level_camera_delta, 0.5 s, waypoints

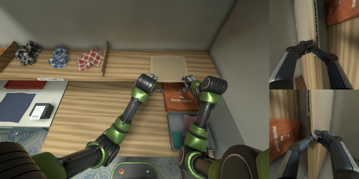R 318 601 495, -18 46 87, -10 -89 45, 0, tips 0 -4 146, 12 9 147, -12 11 148. L 118 604 496, 35 46 82, -18 89 -42, 0, tips 0 -6 141, 12 -11 149, -12 -20 143. Base. Head 0 54. Camera 968, 0 81 58, 100 0 0

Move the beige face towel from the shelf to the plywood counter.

R500498490501499501500t500534475i500472484m500469484 L499497490501500500500t500477482i500538479m500506498 B500500500 E500500
